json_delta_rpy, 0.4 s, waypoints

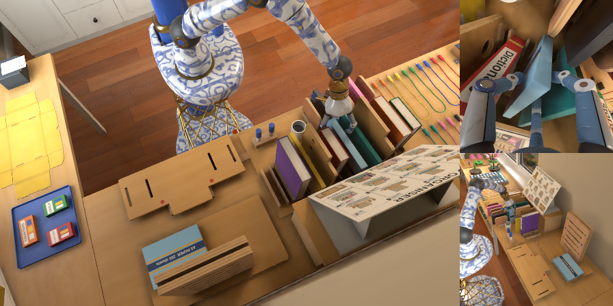R 541 369 128, 34 0 -94, 0 100 1, 48, tips 0 -32 147, 28 16 147, -27 16 147. Base. Camera 929 -125 1129, -42 9 -90, 39 92 -9

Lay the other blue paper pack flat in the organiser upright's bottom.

{"arm": {"rotation": {"roll": 0.0, "pitch": -0.1, "yaw": 0.0}, "grip": 0.24, "thumb": {"thumb_x": 0.0, "thumb_y": 6.8, "thumb_z": -1.5}, "index": {"index_x": -9.7, "index_y": -5.6, "index_z": -3.0}, "middle": {"middle_x": 8.7, "middle_y": -5.6, "middle_z": -3.0}}}
